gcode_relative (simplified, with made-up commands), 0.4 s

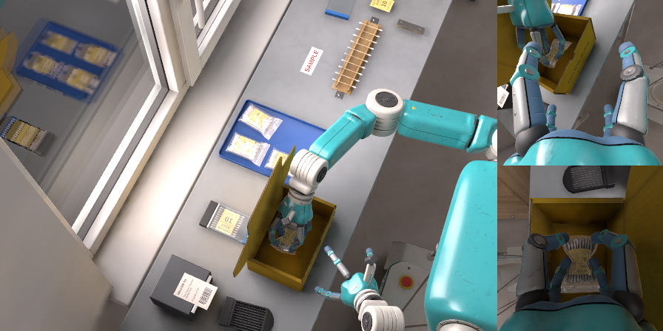R 527 132 92, 2 61 -79, 67 -60 -44, 47, tips 0 -30 123, 30 0 123, 0 31 123, -30 0 123. L 370 177 159, 50 -55 -67, -56 -80 23, 126, tips 0 73 123, 73 0 123, 0 -73 123, -73 0 123. Base. Camera 369 661 1808, 17 -36 -92, -93 -36 -3

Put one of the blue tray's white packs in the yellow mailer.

T1 G91 G1 X-0.2 Y-0.1 Z-54.9 A0.0 B0.0 C0.0 S49.8
T1 M100 (thumb) 0.0 -3.6 -0.2
T1 M100 (index) 2.4 0.0 0.0
T1 M100 (middle) 0.0 2.9 -0.9
T1 M100 (ring) -4.3 0.0 -0.3
